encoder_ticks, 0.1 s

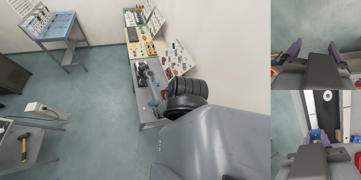R joints -2 1 64 105 -23 -88 29, 248 -641 925, 11 -28 -96, -93 -36 0, 33. L joints 29 -2 14 76 -32 -106 20, 580 275 968, 0 0 -100, 0 -100 0, 94. Torso joints 557. Base. Head -77 60. Camera 175 -65 1673, 11 -49 -87, -98 -22 0
2028,2063,2779,3242,1784,1046,2373,33,2381,2025,2202,2907,1688,842,2272,94,557,0,0,2048,1168,2733

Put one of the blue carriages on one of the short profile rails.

2057,2139,2774,3148,1796,1063,2365,0,2382,2025,2202,2907,1688,841,2272,94,557,0,0,2048,1169,2733
